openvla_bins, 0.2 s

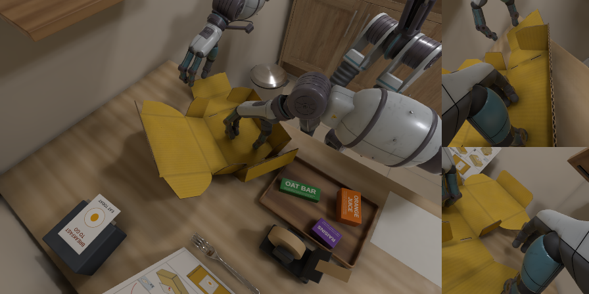R -82 -241 786, -27 70 66, -55 45 -71, 65, tips 17 14 152, 30 99 155, 6 99 154. L 77 -29 709, -17 69 70, 82 49 -29, 57, tips 21 -19 153, 30 -96 154, 6 -97 155. Base. Camera 1381, 0 -55 -84

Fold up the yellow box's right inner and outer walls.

131 130 117 128 128 128 114 130 129 128 128 128 128 128 128 128 128 128 128 128 128 128 113 128 128 128 128 127 129 128 128 128 128 128 128
